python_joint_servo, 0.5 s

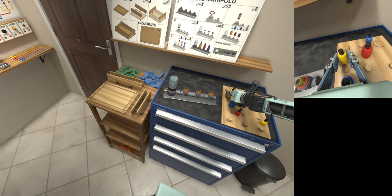R joints 56 64 59 103 -150 20 -84, 738 -91 48, 82 12 -56, 14 -99 0, 32. Torso joints 431. Base. Camera -6 167 608, 63 28 -72, 40 -92 0
arm.servo_j([0.978, 1.118, 1.025, 1.799, -2.611, 0.358, -1.460])
arm.gripper.move(0.032)
torso.move(0.431)
base.move(0.000, 0.000, 0.000)

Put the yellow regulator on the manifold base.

arm.servo_j([0.913, 0.938, 1.044, 1.874, -2.469, 0.354, -1.422])
arm.gripper.move(0.022)
